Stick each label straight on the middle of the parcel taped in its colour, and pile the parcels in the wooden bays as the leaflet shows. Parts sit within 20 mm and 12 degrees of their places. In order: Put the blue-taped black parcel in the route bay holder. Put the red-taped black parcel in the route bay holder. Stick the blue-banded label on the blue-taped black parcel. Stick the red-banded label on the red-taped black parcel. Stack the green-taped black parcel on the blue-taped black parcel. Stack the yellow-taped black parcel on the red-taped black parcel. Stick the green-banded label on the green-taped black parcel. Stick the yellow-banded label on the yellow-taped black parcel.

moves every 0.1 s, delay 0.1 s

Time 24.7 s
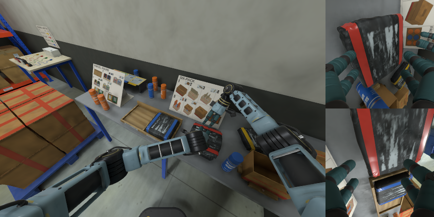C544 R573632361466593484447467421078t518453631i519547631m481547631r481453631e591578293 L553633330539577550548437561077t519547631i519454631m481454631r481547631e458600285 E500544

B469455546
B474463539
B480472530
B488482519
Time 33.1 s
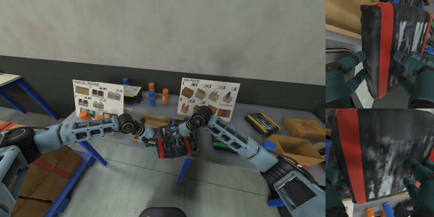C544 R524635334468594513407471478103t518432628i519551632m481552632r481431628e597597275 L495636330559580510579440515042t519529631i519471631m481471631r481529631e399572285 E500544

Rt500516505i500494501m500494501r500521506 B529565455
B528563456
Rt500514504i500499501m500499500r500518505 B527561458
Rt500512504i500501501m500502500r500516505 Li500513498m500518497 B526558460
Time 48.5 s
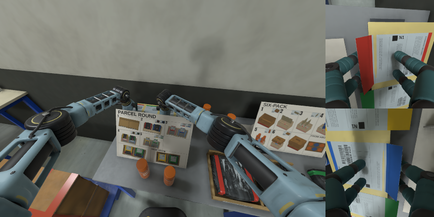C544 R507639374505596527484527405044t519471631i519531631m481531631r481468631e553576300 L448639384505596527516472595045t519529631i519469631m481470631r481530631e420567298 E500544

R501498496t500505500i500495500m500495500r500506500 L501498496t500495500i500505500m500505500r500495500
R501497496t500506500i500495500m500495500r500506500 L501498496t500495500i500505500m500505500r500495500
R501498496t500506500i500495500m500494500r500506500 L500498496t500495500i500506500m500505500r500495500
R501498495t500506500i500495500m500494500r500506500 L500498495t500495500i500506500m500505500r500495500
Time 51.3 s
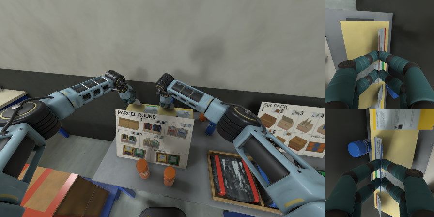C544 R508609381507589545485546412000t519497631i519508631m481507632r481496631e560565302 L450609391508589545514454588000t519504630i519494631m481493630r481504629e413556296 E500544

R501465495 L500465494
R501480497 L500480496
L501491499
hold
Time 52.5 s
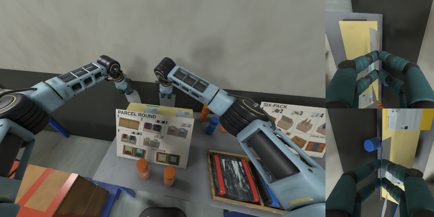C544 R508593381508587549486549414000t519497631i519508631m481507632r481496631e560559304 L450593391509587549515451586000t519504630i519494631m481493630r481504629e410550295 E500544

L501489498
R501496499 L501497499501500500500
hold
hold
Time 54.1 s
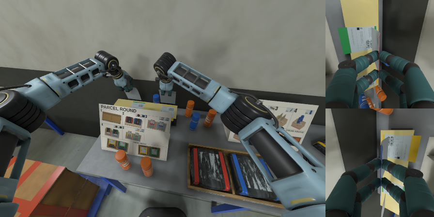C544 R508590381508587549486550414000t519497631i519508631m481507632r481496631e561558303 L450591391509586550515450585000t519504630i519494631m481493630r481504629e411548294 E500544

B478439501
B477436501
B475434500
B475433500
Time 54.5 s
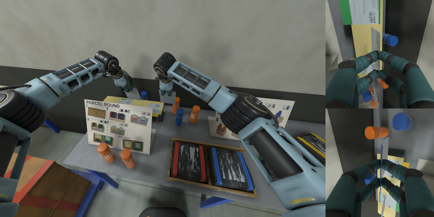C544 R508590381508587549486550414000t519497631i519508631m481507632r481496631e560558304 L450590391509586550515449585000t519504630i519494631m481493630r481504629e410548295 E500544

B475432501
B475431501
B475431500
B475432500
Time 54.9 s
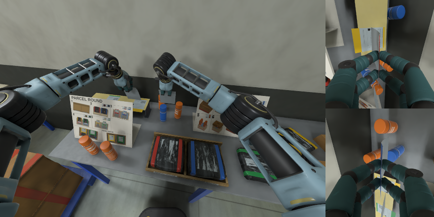C544 R508590381508587549486550414000t519497631i519508631m481507632r481496631e560558304 L450590391509586550515449585000t519504630i519494631m481493630r481504629e410548295 E500544

B475434501
B476437501
B478439500
B479442500
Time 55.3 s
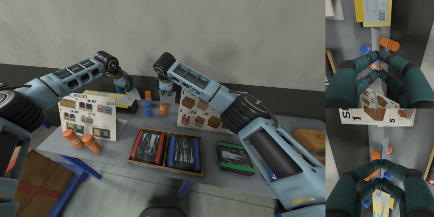C544 R508590381508587549486550415000t519497631i519508631m481507632r481496631e559558304 L450590391509586550516449585000t519504630i519494631m481493630r481504629e410548295 E500544

B480446501
B482451500
B484455500
B485460500
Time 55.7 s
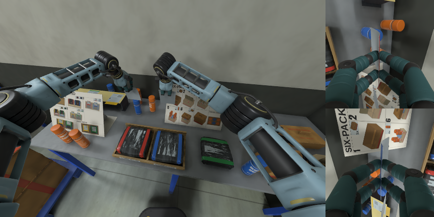C544 R508590381508587549486550414000t519497631i519508631m481507632r481496631e559558304 L450590391509586550516449585000t519504630i519494631m481493630r481504629e409548295 E500544

Lt500488494i500521489r500485492 B487466501
B489472500
B492478500
B494485500
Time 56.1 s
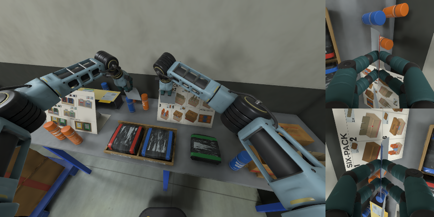C544 R508590381508587549486550415000t519497631i519508631m481507632r481496631e559558304 L449590391509586550516449585000t519504630i519494632m481493630r481504629e409548295 E500544

B497491500
R498500499
hold
hold
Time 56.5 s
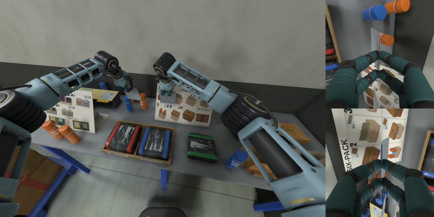C544 R508590381508587549486550414000t519497631i519508631m481507632r481496631e560558304 L450590391509586550516450585000t519504630i519494632m481493630r481504629e410548295 E500544

hold
hold
hold
hold
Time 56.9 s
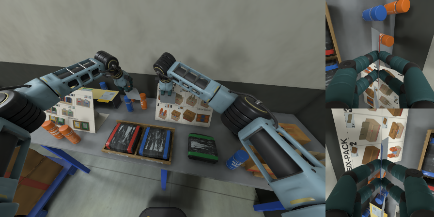C544 R508590381508587549486550414000t519497631i519508631m481507632r481496631e560558304 L450590391509586550515449585000t519504630i519494632m481493630r481504629e410548295 E500544

hold
hold
R498504493i500483491r500519489 L499503493
R495509486 L496509486
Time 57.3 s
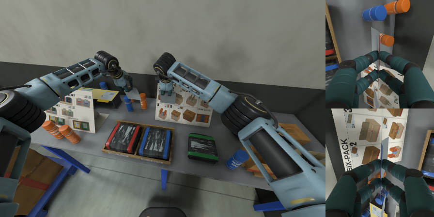C544 R508590381508587549486550414000t519497631i519508631m481507632r481496631e560558304 L450591390509586550515449585000t519504630i519494632m481493630r481504629e410548294 E500544

R489518475 L492518475
R483525466 L488525465
R478533458 L485532457
R476537455 L483537453499499500500
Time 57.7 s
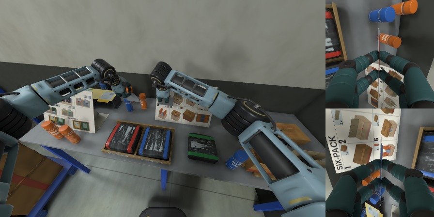C544 R502598371508586550486550415000t519497630i519508631m481507632r481496631e562564303 L446599380509586550515449585000t519504630i519494632m481493630r481504629e399551288 E500544

R476540454 L484540453
R478541457499499500500 L486541456
R483542463 L489541462498499499500
R488540468499498499500 L492541468
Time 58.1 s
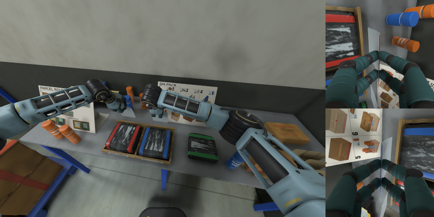C544 R495613356508586550487550415000t519497630i519508631m481507632r481496631e562572302 L441613366508586550514449585000t519504630i519494632m481493630r481504629e390556278 E500544

R493536471 L494536471
R495530471 L495531471
R496524469499499500500 L496524468499500500500
R496520466498500501500 L495520466498500500500
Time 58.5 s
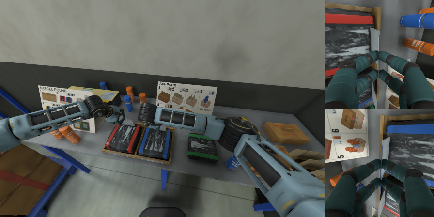C544 R492624346508587549489550414000t519497630i519508631m481507632r481496631e562578300 L438624356508587549513450586000t519504630i519494632m481493630r481504629e385560272 E500544

R496520467496500501500 L495520466496500500500
R496522469495500501500 L496522469495500501500e494502489
R496525473493500501500 L497525473493500501500e497500495
R497526477492500501500 L498526477492500502500e500501500
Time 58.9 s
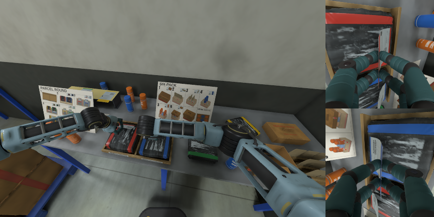C544 R490632336507589545488546412000t519497630i519508631m481507632r481496631e562583298 L437632345508589545514454588000t519504630i519494632m481493630r481504629e383560267 E500544

R498527482491500501500 L498526482491500502500e502505503
R499525486491500502500 L498526485491500502500e504506506
R500523490491500502500 L499523490491500502500
R501519493492500502500 L500519494492500501500
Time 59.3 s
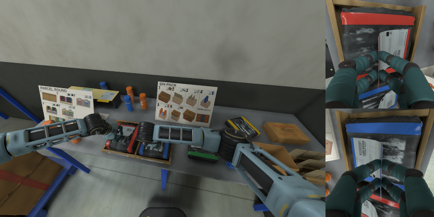C544 R489641330506593535488536407000t519497630i519508631m481507632r481496631e561587296 L436641340506593535514464592000t519504630i519494632m481493630r481504629e383562268 E500544

R501514497493500501500 L501514497493500501500
R501509499 L501509498
R501504499 L501504498498500501500
R501501498499500501500 Li500521488m500513494
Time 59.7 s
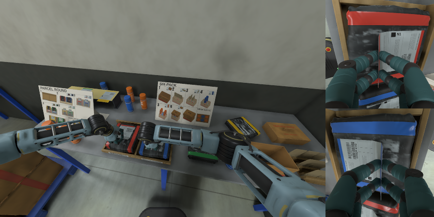C544 R489645330505595529487530405000t519497630i519508631m481507632r481496631e561588295 L435646339505596529515470594000t519504630i519494632m481493630r481504629e385563271 E500544

hold
L501499499
hold
hold
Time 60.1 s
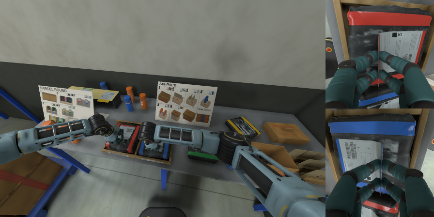C544 R489645330504596529487529405000t519497630i519508631m481507631r481496631e561589295 L435646339505596529515471594000t519504630i519494632m481493630r481504629e385563271 E500544

hold
R501500500 L501499500
R501500501
L501499500
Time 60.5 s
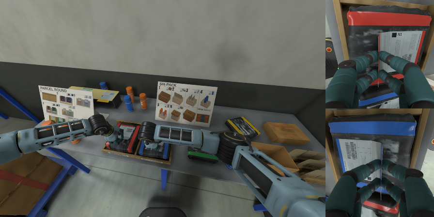C544 R489646330504596529487529405000t519497630i519508631m481507631r481496631e561589295 L435646339505596529515471594000t519504630i519494632m481493630r481504629e385563271 E500544

hold
hold
R502499504498500500500t500506497i500491496m500489495r500510495 L502499504497500501500t500494497i500511495m500507497r500492496
R502498508495501501500t500499500i500499500m500501500r500501500 L503498509494501501500t500501500i500501500m500501500r500501500
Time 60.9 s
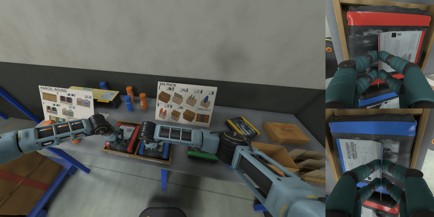C544 R489645331504596528487529405000t519497630i519508631m481507632r481496631e561588296 L435646340505596528515471595000t519504630i519493632m481493630r481504629e386563272 E500544

R503498513492502502500t500498500i500502500m500502500r500498500 L504497514492501502500t500502500i500498500m500498500r500502500
R504499514490502502500t500496500i500504500m500504500r500496500 L505497515490501502500t500504500i500496500m500496500r500504500
R503501510488502502500t500489500i500510499m500509499r500489499 L504500510487501503500t500511500i500489499m500488500r500511500
R502503504485501503500t500477499i500523499m500521498r500476499 L503503504485501503500t500521500i500479498m500476500r500523500
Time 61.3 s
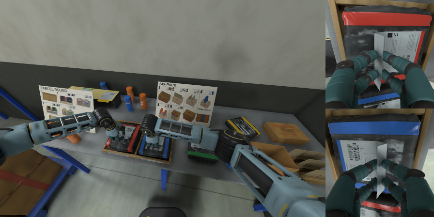C544 R490645334503599517485517403005t519491631i519512631m481513632r481491631e559587296 L436645344503599516516483597007t519510631i519487632m481489630r481509630e391563278 E500544

R501505500484500503500t500479500i500525499m500521498 L502505499484501503500i500479497m500474500r500519501
R501506497483500503500t500488500i500522498m500518498r500487500 L501506497483500503500t500510500i500486498m500477499r500511501
R501507497483500503500t500498500i500515498m500504499r500497500 L501506497483500504500i500497500m500484499
R501507497483500503500m500496500 L501507497483500503500i500503500
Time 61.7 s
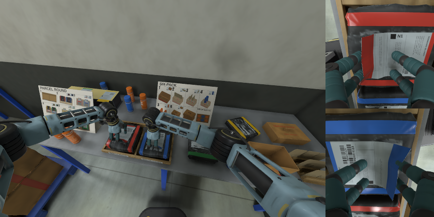C544 R490648334500600496484496401048t519472631i519536630m481533630r481472631e555587296 L436648343500600496517504598043t519527631i519468630m481464630r481527631e398565285 E500544

R501508497487500503500i500504499m500494501 L502507497487500503500i500505501m500494500
R501508497492500502500i500500501m500495501 L502508497491500502500i500505500m500497500
R501509498496500501500i500498501m500495501 L501508498i500505500m500507501
R501507498i500497501 L501508498m500512501
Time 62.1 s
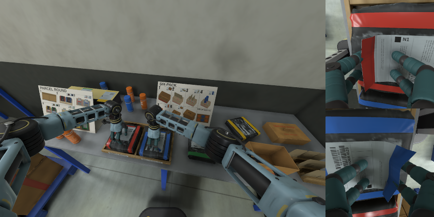C544 R490650333497599483484483403047t519473631i519536629m481529631r481473631e551587295 L436650343497599483517517597038t519527631i519472631m481461630r481526631e403567289 E500544

R501507498i500497502m500496500 Lt500499500i500503500m500503501r500498500
Ri500496502m500498500 L501506498t500495499i500509498m500507500r500491498
Ri500496501m500501500 Lt500490498i500515496m500512498r500484496
R502505499i500495500
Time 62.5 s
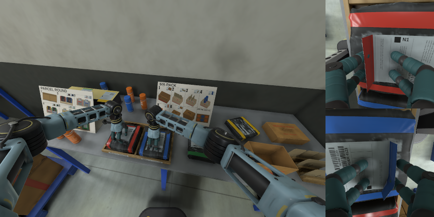C544 R489651334497599484484484403043t519474630i519533631m481526631r481474630e550587296 L436651344497599484517516597026t519522629i519480629m481471630r481519629e404568290 E500544

Rt500499501i500495500 Li500508499m500507499r500492499
Rt500491501i500502500m500508500r500491501 Lt500498501i500502500m500502500
R501504496t500475501i500516500m500522499r500475501 L500502496t500505502i500494502m500495501r500507502
R501504495t500467499i500521500m500530498r500466499 L500502494t500517503i500480503m500486502r500521504
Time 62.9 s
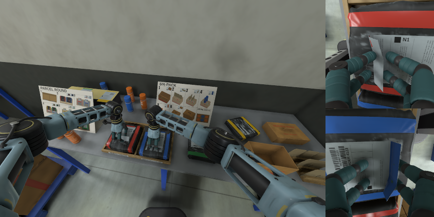C544 R489651334497599484485484403047t519471630i519535631m481534631r481471630e551587296 L436651343497599484517517597016t519518629i519486629m481477629r481513628e404568291 E500544

R501505496t500465498i500520499m500529497r500465498 L499502494t500524503i500472503m500481502r500529503
R502506498t499471496i500511499m500517498r500470496 L499503495t500524502i500474501m500484501r500526502
R502507499t499481496i500503499m500501500r500478495 L499504496t500523500i500472500r500524500
R502506499t500497500i500498501m500495502r500492499 L499505497t500522499i500475498r500523499
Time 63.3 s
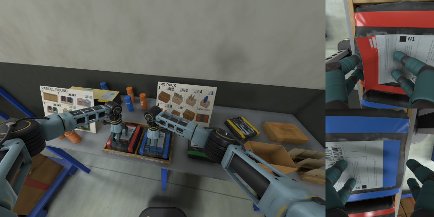C544 R489650333497599485485485402101t518435628i519552631m481558630r481446630e551587297 L436650342497599484517516597053t519534630i519465631m481459631r481533631e402568291 E500544

R502506498t500515504i500489501m500487502r500510502 L499505497t500520499i500487499r500522499
R501505498t500524505i500482501m500480502r500523503 L499505497t500515499i500500501r500517499
R501505497t500526504i500478500m500477501r500529502 L499505497t500511500i500505501r500514499
R501505495t500522502m500482500r500526500 L499505496t500503501i500503501m500501500r500504501
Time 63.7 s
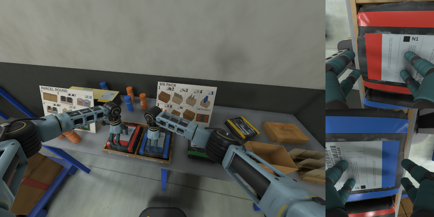C544 R489650333497599486485486402074t518447631i519537632m481539632r481457632e552587296 L436650341497599485517516597079t519549630i519454631m481457631r481547630e400567289 E500544

R501504494t500514501i500496500m500493499r500510500 L499504496t500492501i500507500m500507500r500490501
R501501494t500503500i500516500m500513499r500487500 L499501496t500485501i500514500m500515499r500479500
R501494495t500495500i500521499m500519499r500480500 L499494495t500480499i500521498m500521497r500471498
R502485495497501501500t501494500i500517499 L500485494t500484499m500514498r500479498
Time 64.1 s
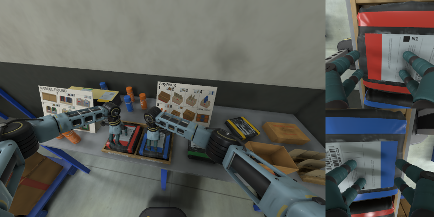C544 R489650330498599485485484402072t518453631i519542632m481541632r481459632e553588295 L435650339497599484517516597055t519538631i519466631m481470630r481533631e399566287 E500544

R508476496498504501500r500489499 L508475496500504499500t500506501i500491500m500487501r500510501
R516471497499508502500t500498500r500496500 L519472497502508497500t500511501
R530476498500514503500m500502500r500498500 L535478497506514494500i500485501m500484501r500516501
R543483499500520504500t500501500 L549487497508520492500e506494506
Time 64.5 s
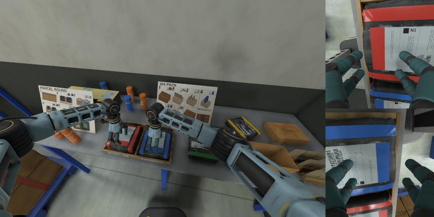C544 R494641330495599484477483404085t519449631i519550631m481550631r481449631e561587296 L441642338499599487525513596066t519542631i519460631m481460631r481540632e399563287 E500544

R552490499500525505500t500501500 L560494497510525490500
R556494499500527505500e558512480 L565498497511527489500
R557495499500528505500 L567498497512528488500
R558495498500529505500 L567499496513528487500
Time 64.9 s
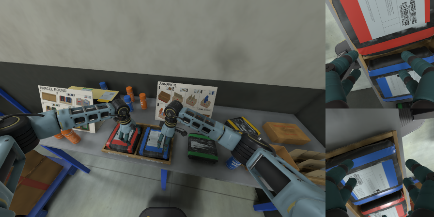C544 R511638330484598488450482416084t519449631i519550631m481551631r481449631e581591290 L462640338508600498554497584070t519543631i519457631m481457631r481543631e402563290 E500544

R558495498500529505500 L567500496513528487500
R557496498500528505500 L567500496513528487500
R557496499500528505500 L567500497513528487500
R557496499500528505500 L567500497513528487500
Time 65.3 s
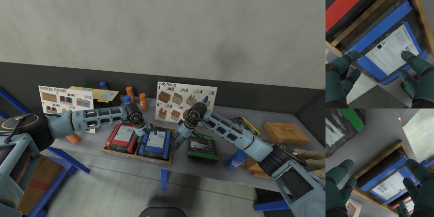C544 R530637330475597496425478437084t519450631i519550631m481551631r481449631e599591279 L485640337524597507577477559070t519543631i519457631m481457631r481543631e410567294 E500544

R557495499501528505500 L566501497513528487500
R556495498501528506500 L566501498513528487500
R555495498501528506500 L566502498513528487500
R555495498500528505500 L566503498513528487500
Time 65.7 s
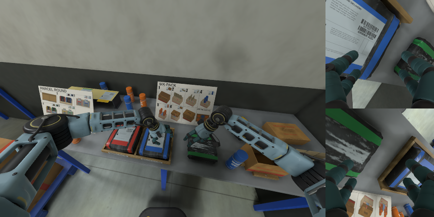C544 R550635330468595507410472466084t519450631i519550631m481551631r481449631e614586265 L509641337540591510587459526070t519543631i519457631m481457631r481543631e420572298 E500544

R554495498500528505500 L565507498513528487500
R553496498500527505500 L563511498513527487500
R548500498500525505500 L559514498512525488500
R542507498501522504500 L551515499511522489500
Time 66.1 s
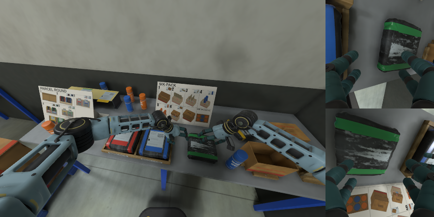C544 R568634330466592518406466496084t519450631i519550631m481551631r481449631e623576253 L531644337555583506583445491070t519543631i519457631m481457631r481543631e435579299 E500544

R531521498501516503500 L537512499509516492500
R520532498501510501500 L523508499506510494500
R509534499500505500500 L510504499
R502528499
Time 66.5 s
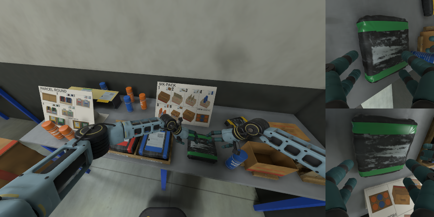C544 R577643330467591524407464510084t519450631i519550631m481551631r481449631e624574249 L542647337562578503576441474070t519543631i519457631m481457631r481543631e443583298 E500544

R500517499
R499508498 L499500499
hold
hold
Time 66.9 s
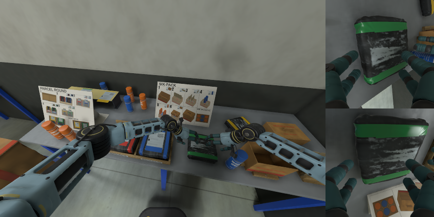C544 R578648330467591524407464511084t519450631i519550631m481551631r481449631e624576249 L542647337563578503576440474070t519543631i519457631m481457631r481543631e444584297 E500544

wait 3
R497499499 L498499499
L497499499
R497499499
hold
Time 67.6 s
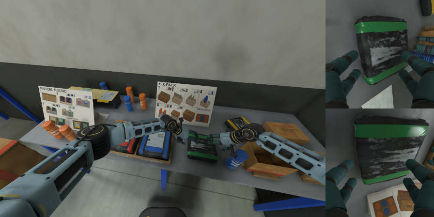C544 R577648330467591524407464511084t519450631i519550631m481551631r481449631e624576249 L542648337562578503576440474070t519543631i519457631m481457631r481543631e443584297 E500544

hold
hold
R499500499 L499501499t500490500i500509500m500510500r500490500
R498501499 L499503499t500488500i500512500m500512500r500488500
R498502499 L499503500t500488500i500512500m500512500r500488500
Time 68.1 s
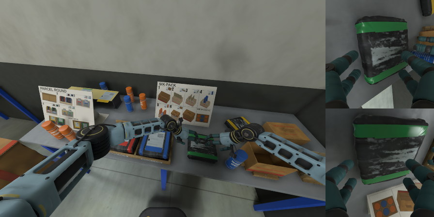C544 R577648330467591524407464511084t519450631i519550631m481551631r481449631e624576249 L542648337562578503576440474066t519541631i519458631m481459631r481541631e443584297 E500544

R498502499 L499503500t500497499i500505499m500506499r500494499
R499502499 L499503500500501499500t500488497i500518496m500518496r500482496
R498503499 L500504499t500496499i500506499m500506499r500494499
R498510499 L501510499t500489499i500516497m500515497r500485497
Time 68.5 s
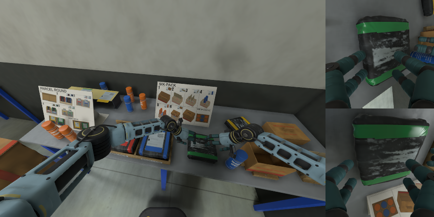C544 R577649330467591524407464511084t519450631i519550631m481551631r481449631e624577249 L542649337563578503575440473035t519526630i519475630m481476630r481524630e444585297 E500544

R497517499 L501517498t500505502i500494502m500493502r500506502
R496523500 L502523498
R494524500 L503524498
R491518500 L507519497t500502500
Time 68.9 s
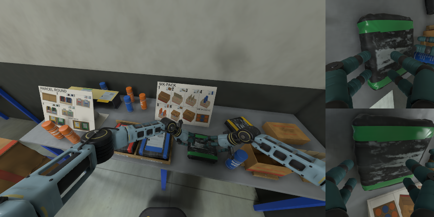C544 R576655331467591524407464511084t519450631i519550631m481551631r481449631e622581250 L543655337563577502575440473038t519528631i519474631m481474631r481526631e448588295 E500544

R488511501 L510511496i500498500
R487505501 L511505496
R488502501 L510501496r500501500
R490501501i500498500m500499500 L509501497m500502500
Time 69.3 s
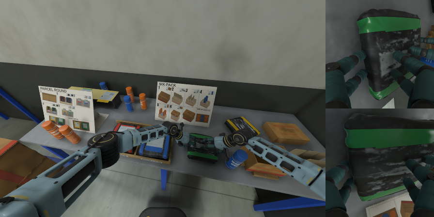C544 R573659331468592524407465511089t519445630i519550631m481551631r481444630e620584252 L545659337563578503575440473044t519529631i519468631m481468631r481528631e453590294 E500544

Rt500509502i500492501m500493501r500511502 Li500504500m500504500
R494501500t500515502i500486501m500486501r500520503 Li500506500m500506500
Rt500520502i500480500m500480500r500528502 L506501497i500507500m500507500
Ri500485499r500526502 Li500508500m500508500
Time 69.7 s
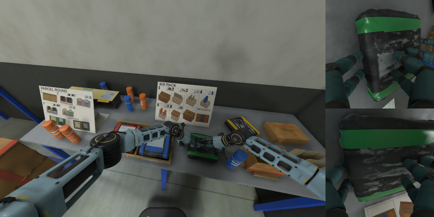C544 R573659332470592524407466511083t519443630i519542632m481542632r481443630e620584253 L546660337562579503576441474046t519529631i519466631m481466631r481529631e454589294 E500544

Rt500513502i500494500m500498500r500518502 L506500497i500509500m500509500
R492498501t500510502i500499500m500507500r500513502 L506498497i500510500m500510500
R492495501t500508501i500502500m500511500r500510501 L505494497500500497500i500511500m500511500
R489487503501498501500t500507501i500504500m500510500r500509501 L502487498500499497500i500512499m500512500
